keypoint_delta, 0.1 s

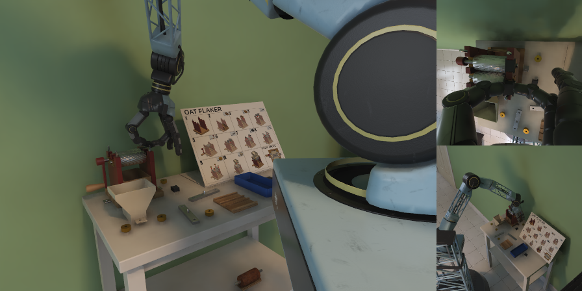R -236 191 900, -31 95 2, 79 24 56, 14, tips 0 -21 157, 30 94 177, 0 16 160, -30 100 174. Base. Camera 1155, -1 22 98, 100 4 0

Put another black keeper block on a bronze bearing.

R498503500515504508493497492t500512494i500500500m500478488r500500500 B500500500
